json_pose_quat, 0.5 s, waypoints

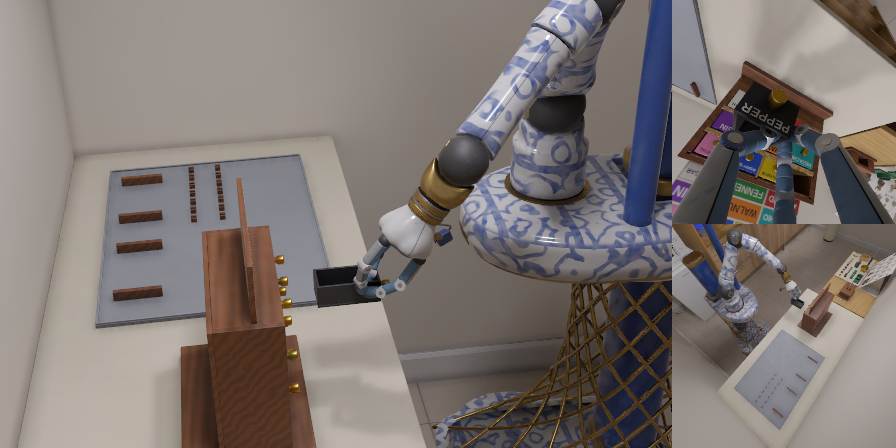R 455 351 990, 58 0 -81, -1 100 0, 0, tips 0 -10 146, 4 4 146, -6 4 145. Base. Camera 634 1663 1871, -9 -86 -50, -99 12 -3
{"arm": {"position": [0.455, 0.351, 0.990], "rotation": [0.305, -0.007, 0.952, 0.000], "gripper": 0.000, "thumb": [0.000, -0.010, 0.146], "index": [0.004, 0.004, 0.146], "middle": [-0.006, 0.004, 0.145]}, "base": [0.000, 0.000, 0.000]}

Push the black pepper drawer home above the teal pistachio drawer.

{"arm": {"position": [0.454, 0.472, 1.020], "rotation": [0.308, -0.006, 0.951, 0.000], "gripper": 0.020, "thumb": [0.000, 0.012, 0.132], "index": [-0.019, -0.011, 0.125], "middle": [0.018, -0.010, 0.125]}}
